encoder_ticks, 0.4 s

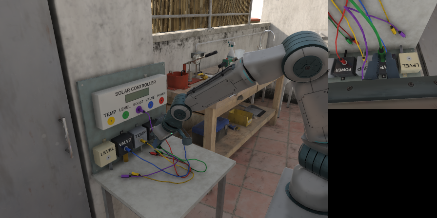R joints -67 25 -48 111 2 23 30, 581 199 178, 55 -6 -83, 10 100 -1, 12. Torso joints 474. Base. Camera 97 787 637, 56 -74 -38, -80 -59 -3
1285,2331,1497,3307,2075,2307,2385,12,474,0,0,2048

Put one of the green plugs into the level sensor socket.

1311,2404,1539,3215,2107,2338,2403,0,474,0,0,2048
